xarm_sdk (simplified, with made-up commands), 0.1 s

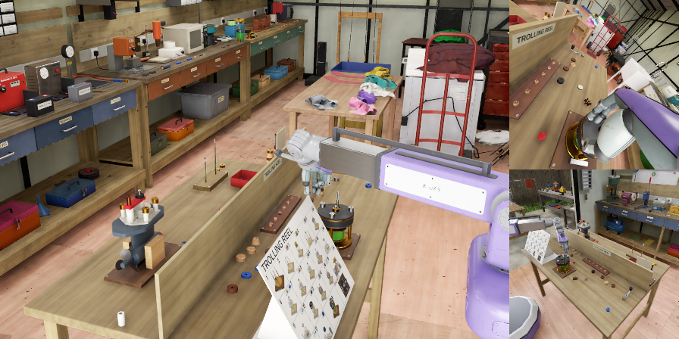R 628 -374 192, 0 0 -100, -27 -96 0, 32, tips 15 24 122, 24 71 123, 7 71 123, -8 31 78, -18 32 70. Base. Camera 216 1226 907, 33 -87 -36, -93 -36 0
arm.set_servo_cartesian([627.8, -373.9, 192.0, -179.8, 0.2, -15.6])
arm.set_gripper_position(293)
arm.move_thumb(14.9, 24.0, 121.7)
arm.move_index(24.0, 71.3, 123.2)
arm.move_middle(6.6, 70.8, 123.1)
arm.move_ring(-8.4, 31.0, 78.1)
arm.move_little(-18.5, 32.4, 70.4)
base.move(0.0, 0.0, 0.0)

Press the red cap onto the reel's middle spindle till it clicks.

arm.set_servo_cartesian([656.9, -377.2, 179.2, -180.1, -0.2, -6.0])
arm.set_gripper_position(294)
arm.move_thumb(15.0, 23.7, 121.7)
arm.move_middle(6.6, 70.9, 123.1)
arm.move_ring(-9.1, 31.1, 77.1)
arm.move_little(-18.3, 32.5, 70.8)
base.move(-0.1, 0.1, 0.0)
